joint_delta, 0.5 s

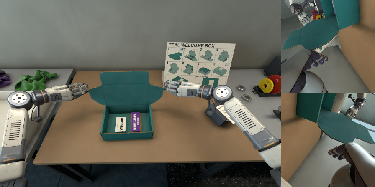R joints 32 37 -36 89 101 -41 -133, 647 -127 172, 86 34 -37, -36 93 0, 96, tips 15 -12 123, 21 106 124, 4 107 125, -13 107 121, -28 104 102. L joints 5 30 22 93 90 -71 -139, 570 390 173, 93 -7 -37, 8 100 0, 96, tips 15 12 123, 21 -106 124, 4 -106 126, -13 -107 122, -27 -101 104. Torso joints 741. Base. Head 6 48. Camera 129 8 671, 66 7 -74, 10 -99 0

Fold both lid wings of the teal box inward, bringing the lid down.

R510488493496505478494500t500500500i501500500m500500500r500500500l500500501 L512498482497506488493500t500500500i500501500m500500500r500501500l499497498 B500500500
